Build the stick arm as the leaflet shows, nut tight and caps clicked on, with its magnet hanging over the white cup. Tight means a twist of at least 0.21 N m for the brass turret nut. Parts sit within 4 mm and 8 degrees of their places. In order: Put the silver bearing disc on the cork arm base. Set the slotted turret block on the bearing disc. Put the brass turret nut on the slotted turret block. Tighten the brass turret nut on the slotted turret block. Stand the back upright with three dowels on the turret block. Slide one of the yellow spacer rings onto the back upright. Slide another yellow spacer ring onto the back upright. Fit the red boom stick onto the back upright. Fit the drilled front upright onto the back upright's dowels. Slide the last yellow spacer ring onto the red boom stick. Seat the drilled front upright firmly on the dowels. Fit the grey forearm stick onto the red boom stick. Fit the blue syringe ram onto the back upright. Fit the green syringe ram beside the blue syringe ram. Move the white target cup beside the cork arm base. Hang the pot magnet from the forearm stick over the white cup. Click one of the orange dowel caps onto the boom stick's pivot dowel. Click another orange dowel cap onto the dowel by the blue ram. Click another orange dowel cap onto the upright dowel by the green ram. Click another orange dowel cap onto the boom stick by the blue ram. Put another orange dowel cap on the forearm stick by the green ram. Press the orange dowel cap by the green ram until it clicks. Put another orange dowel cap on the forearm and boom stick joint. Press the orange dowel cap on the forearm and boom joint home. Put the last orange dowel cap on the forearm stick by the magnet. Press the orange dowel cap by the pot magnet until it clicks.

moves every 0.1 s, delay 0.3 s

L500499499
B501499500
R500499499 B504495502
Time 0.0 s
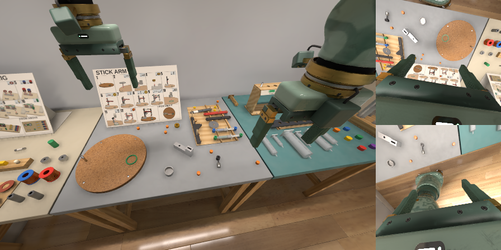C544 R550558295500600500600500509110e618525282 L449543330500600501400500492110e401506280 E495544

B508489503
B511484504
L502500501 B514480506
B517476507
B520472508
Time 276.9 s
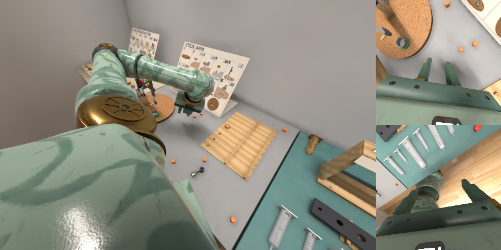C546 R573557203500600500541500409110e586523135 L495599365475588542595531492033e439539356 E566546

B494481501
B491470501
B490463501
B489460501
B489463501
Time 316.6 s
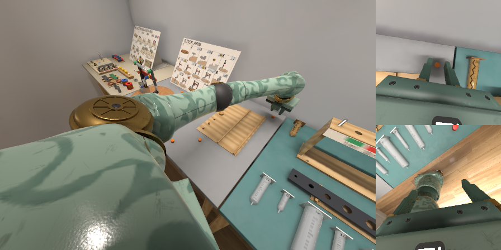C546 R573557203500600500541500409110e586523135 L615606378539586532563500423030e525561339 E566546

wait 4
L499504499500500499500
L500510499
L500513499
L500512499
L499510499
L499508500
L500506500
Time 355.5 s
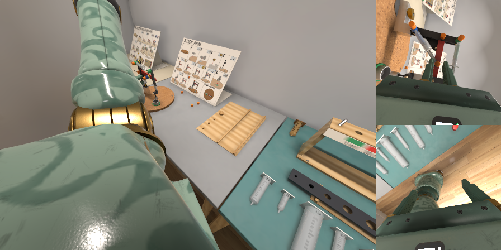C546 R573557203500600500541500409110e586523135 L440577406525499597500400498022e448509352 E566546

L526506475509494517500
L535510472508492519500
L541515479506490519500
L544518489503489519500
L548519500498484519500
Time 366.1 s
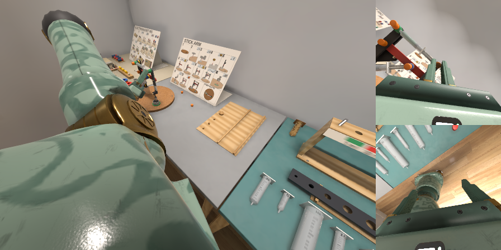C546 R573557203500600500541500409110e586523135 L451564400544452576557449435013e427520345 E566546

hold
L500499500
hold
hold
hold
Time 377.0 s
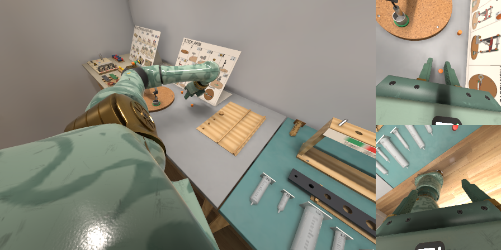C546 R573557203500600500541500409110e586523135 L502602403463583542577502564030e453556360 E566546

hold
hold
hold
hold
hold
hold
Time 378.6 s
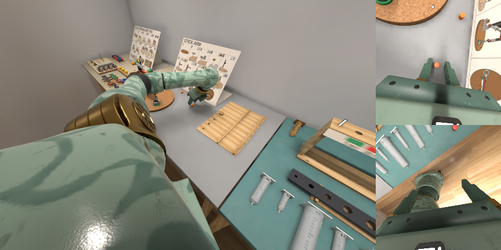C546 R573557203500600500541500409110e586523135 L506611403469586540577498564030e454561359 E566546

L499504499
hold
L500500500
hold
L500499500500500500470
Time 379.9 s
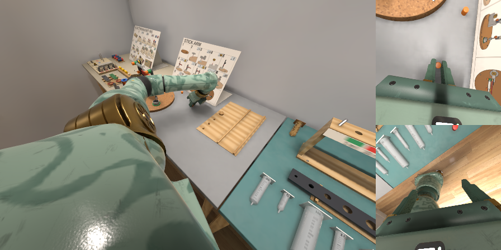C546 R573557203500600500541500409110e586523135 L506615403469586540577498563013e454563358 E566546

L497483499501500500500
L496484499507499501500
L493486500514498503500
L490488498518498503500
L487488496521499502500
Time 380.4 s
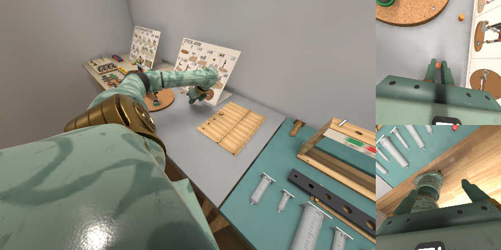C546 R573557203500600500541500409110e586523135 L505609403469586542577497564013e453559359 E566546

L483487495525500501500
L480486494528501501500
L476485493531503499500
L473484492533505496500
L469482492533508494500
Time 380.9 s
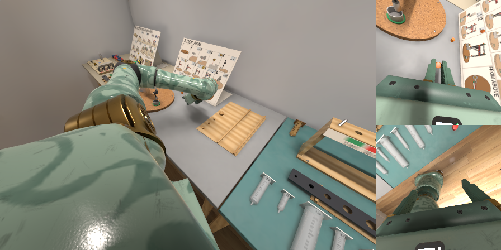C546 R573557203500600500541500409110e586523135 L499602401466561571576474559013e448551359 E566546

L467481493531511492500
L465480493529515490500
L463480493526518488500
L460480491520522484500
L458482491514524482500
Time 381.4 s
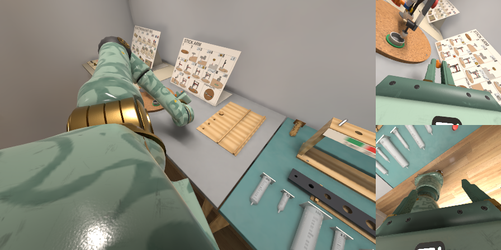C546 R573557203500600500541500409110e586523135 L483593397484513598577440520013e445534358 E566546

L459484496508521483500
L462487503505516484500
L470488510504512486500
L479489513503510488500
L487490511502507492500
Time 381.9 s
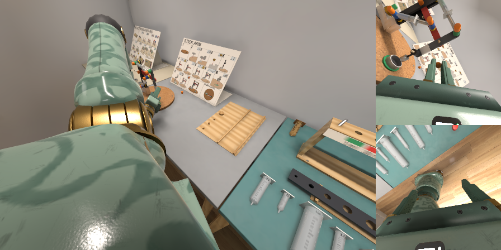C546 R573557203500600500541500409110e586523135 L461583393522484596553419474013e445522356 E566546

L492492508502504495500
L496495505502502497500
hold
hold
hold
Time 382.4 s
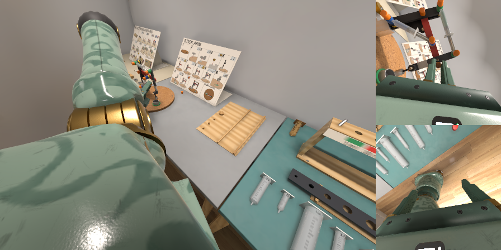C546 R573557203500600500541500409110e586523135 L453578398533475591535414463013e442521354 E566546

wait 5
L499497506500499500500
L498496511500498499500
L499497508
hold
hold
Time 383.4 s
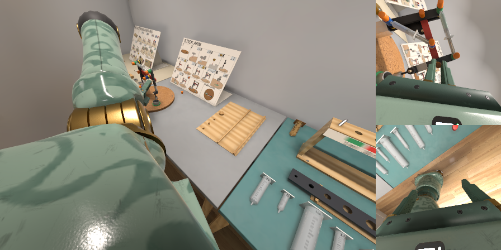C546 R573557203500600500541500409110e586523135 L453577400532474591534414463013e442521354 E566546

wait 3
L501500501
L503500503501500500500
L503499503
L503499502
L502499501
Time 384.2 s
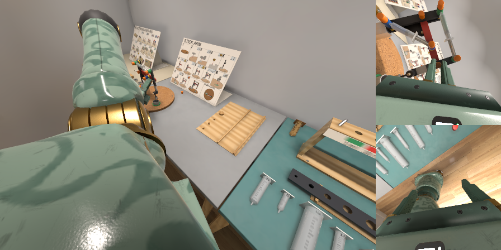C546 R573557203500600500541500409110e586523135 L453577402531474591534413463013e443520354 E566546

L502500501
L501499501
L501499502
hold
L500500501
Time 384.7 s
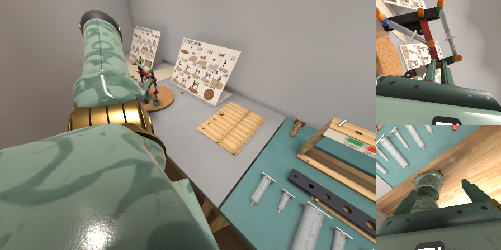C546 R573557203500600500541500409110e586523135 L454577403531473591534414463013e443520354 E566546

L501500501
L501500501
L501500501
L501500501
L501499501
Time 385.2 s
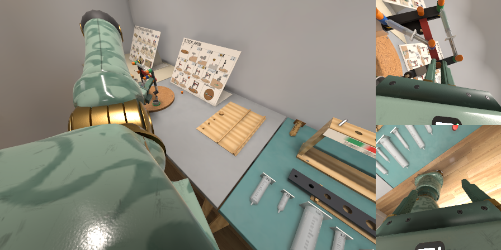C546 R573557203500600500541500409110e586523135 L455577404531473591534414463013e444520354 E566546

hold
hold
hold
hold
hold
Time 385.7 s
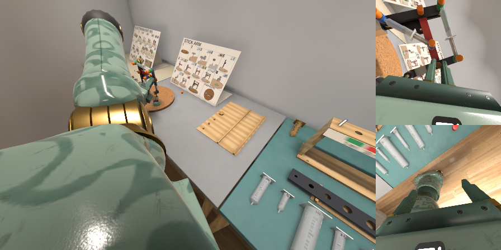C546 R573557203500600500541500409110e586523135 L455577405531473591534414463013e444520355 E566546

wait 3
L499500500
L499500499500500500508
hold
L499500500500500500510
L499500500500500500508
hold
hold
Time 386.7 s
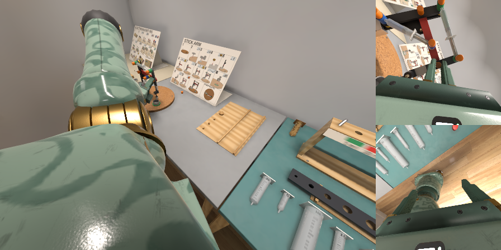C546 R573557203500600500541500409110e586523135 L455577404531473591534414463024e444520355 E566546

L500499500
hold
hold
hold
L497500496
L493500492
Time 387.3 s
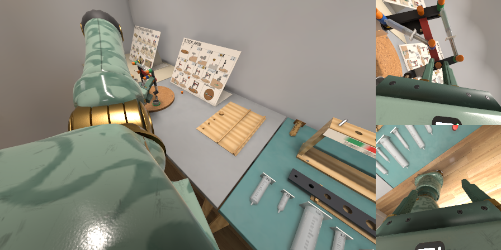C546 R573557203500600500541500409110e586523135 L455577404531473591534414463022e444520355 E566546

L489499488
L489499487499499502500
L493499490498497507500
L497499494498494512500
L500500496497493515500
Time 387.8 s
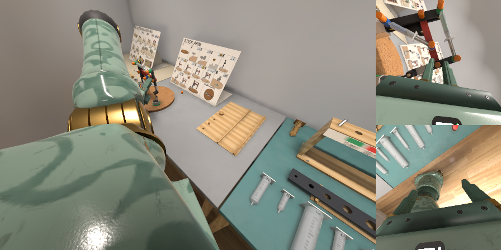C546 R573557203500600500541500409110e586523135 L452577401531473591534414463022e442520354 E566546

L501500497497492516524
L502500497498492517500
L502501498498492517500
L503502499498492518500
L504503499499492519500
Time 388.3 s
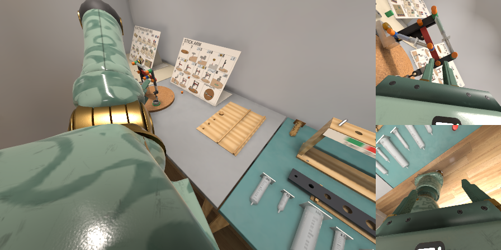C546 R573557203500600500541500409110e586523135 L451577398526484595556422472033e446515354 E566546

L504505499500491520500e515500504
L504506499501490521500
L504506500502489522500
L505507500501487522500
L508507499500483521500
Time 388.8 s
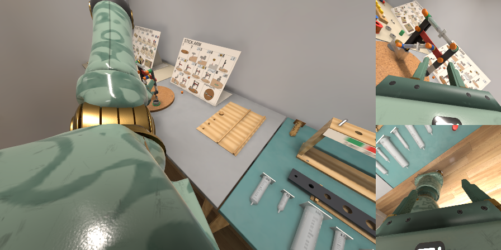C546 R573557203500600500541500409110e586523135 L453579397514494599583447485046e455512355 E566546

L510506499498478519500
L511502501495474514500
L510497502493471509500
L508491503493472505500e499501500
L505489504493474503500e512494501
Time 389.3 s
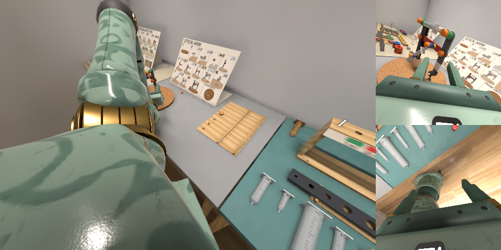C546 R573557203500600500541500409110e586523135 L457583397486494599598485513046e454516356 E566546

L500490506496478502500e518493502
L497493507499483501500e518495502
L495495506500488500500e515496501
L496497504501492500500e511497501
hold
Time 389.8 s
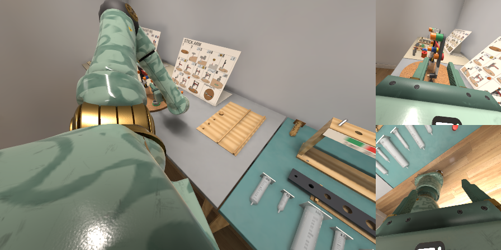C546 R573557203500600500541500409110e586523135 L460579399441502581581499559046e457515357 E566546

L499500500500499500500
hold
hold
hold
hold
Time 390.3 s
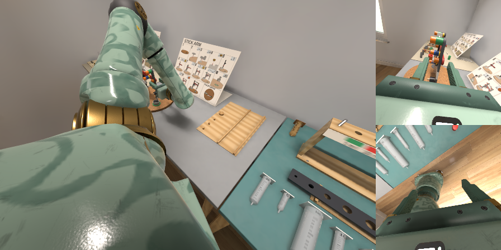C546 R573557203500600500541500409110e586523135 L459578401431501572572499569046e462515357 E566546

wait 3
L495500506e500499499
L490500512500501500500e499497498
L490500512e496499499
L492499508501501501463e494501500
L494500503
L496500500500500500500
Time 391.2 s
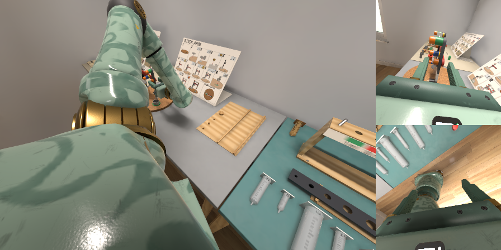C546 R573557203500600500541500409110e586523135 L457578404431501573573499569046e461514357 E566546

L497500499
L497500500
hold
hold
hold
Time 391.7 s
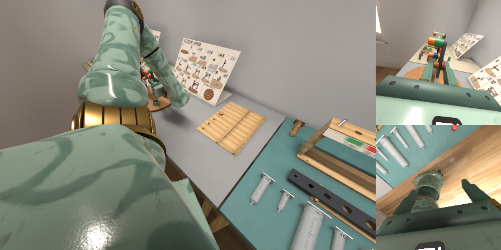C546 R573557203500600500541500409110e586523135 L454578406432500573573499568023e459514357 E566546

hold
L499500500500500500500
hold
hold
hold
L499500500500500500500
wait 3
L499500500500500500522
hold
hold
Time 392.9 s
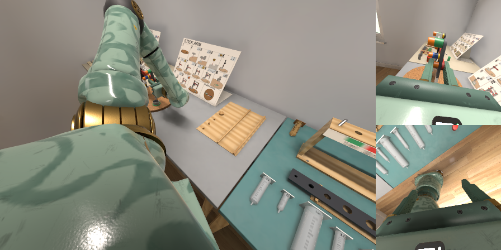C546 R573557203500600500541500409110e586523135 L454578406433500574574499567023e459514357 E566546

L500499500
hold
hold
L503500495500499500500
L507500491
L513500487500499500500
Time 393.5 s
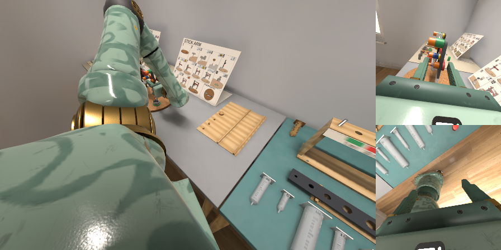C546 R573557203500600500541500409110e586523135 L454578406433500574574499567045e459514357 E566546

L517501486499500499500e521497501
L522507492494501497500e513499501
L526513501488503494500e493505501
L527518513483503493500e475516503
L528521524479503492485
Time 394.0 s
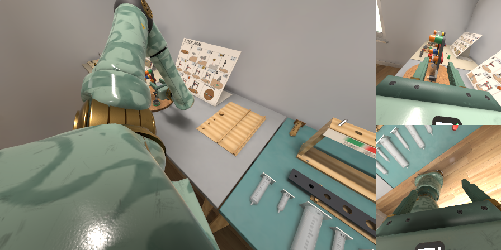C546 R573557203500600500541500409110e586523135 L461579400432502574574500568045e465513357 E566546

L530525535475505490500
L530526543472508488500
L527525546471511486500
L524524544472514484500e488530501
L521521540476517483500e493522500
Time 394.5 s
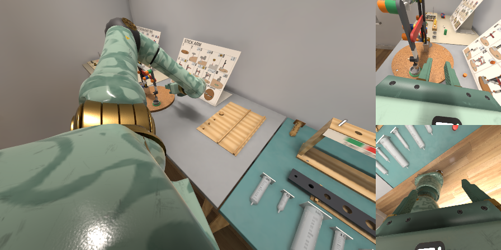C546 R573557203500600500541500409110e586523135 L477590412440539569578513561030e454524359 E566546

L518518535481518483500e493529499
L514516529486517484500e496525499
L510515523491514487500e499515498
L507510515495510491500e501507499
L504507509498507494500e500505500
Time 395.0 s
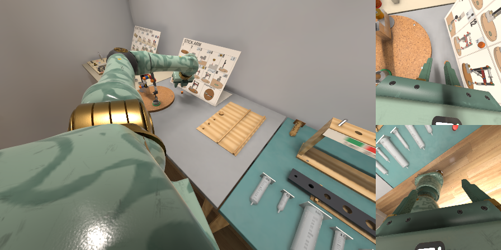C546 R573557203500600500541500409110e586523135 L487601433474581553594510531030e447542359 E566546

L501504505499504496500e499502499
hold
hold
hold
hold
